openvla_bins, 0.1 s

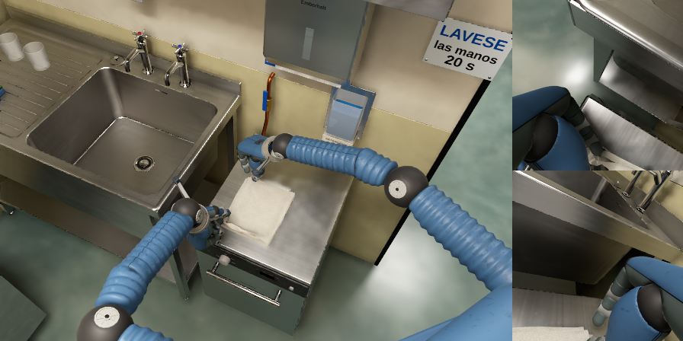R -19 7 1619, -2 60 80, -59 -65 47, 9, tips 26 50 198, 29 100 200, 11 70 120, -18 65 107. L -123 170 1472, 59 -12 80, 50 -72 -48, 8, tips 26 -51 198, 29 -99 200, 11 -70 120, -18 -65 106. Camera 1335, 2 -60 -80

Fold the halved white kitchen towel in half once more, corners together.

125 125 130 133 124 130 20 128 127 128 128 128 128 128 128 128 128 128 128 124 128 127 128 128 128 19 128 129 128 128 128 128 128 128 128 128 128 128
